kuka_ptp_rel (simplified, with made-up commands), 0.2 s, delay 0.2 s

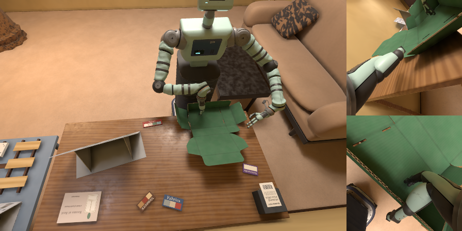R joints 51 30 -64 111 81 -118 120, 354 -37 801, -44 -2 -90, 90 1 -44, 81, tips 13 -6 103, 18 88 105, 3 88 105. L joints 33 57 -33 72 132 -61 -60, 520 316 796, 12 -22 -97, -44 86 -25, 35, tips 46 -76 57, 22 -120 83, 4 -128 87. Torso joints 244. Base. Camera 1025 -322 1769, -54 7 -84, 10 99 2

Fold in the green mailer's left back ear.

R: PTP_REL {A1 0.01, A2 -0.01, A3 -0.02, A4 0.02, A5 0.01, A6 -0.03, A7 0.05}
R: GRIP(80.4)
L: PTP_REL {A1 1.62, A2 -4.98, A3 0.96, A4 -6.66, A5 0.86, A6 -1.58, A7 -4.73}
L: GRIP(35.6)
